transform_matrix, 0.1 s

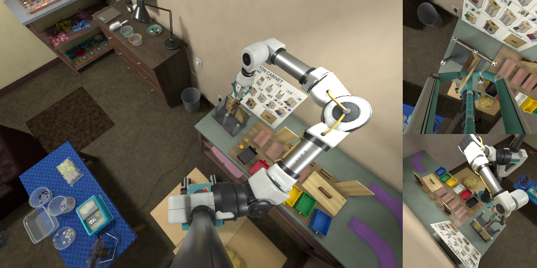R 562 -273 304, 1 -1 -100, -81 -58 0, 1, tips 0 -11 199, 4 2 199, -4 2 199. Base. Camera 87 -25 1032, 36 -2 -93, -9 -100 -1
matrix: 0.582 -0.813 0.013 0.562 -0.813 -0.582 -0.010 -0.273 0.015 -0.005 -1.000 0.304; gripper: 0.001; thumb: 0.000 -0.011 0.199; index: 0.004 0.002 0.199; middle: -0.004 0.002 0.199
base: 0.000 0.000 0.000

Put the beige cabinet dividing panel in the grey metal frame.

matrix: 0.582 -0.813 0.013 0.563 -0.813 -0.582 -0.010 -0.272 0.016 -0.005 -1.000 0.290; gripper: 0.020; thumb: 0.000 0.011 0.191; index: -0.010 -0.017 0.190; middle: 0.009 -0.015 0.191
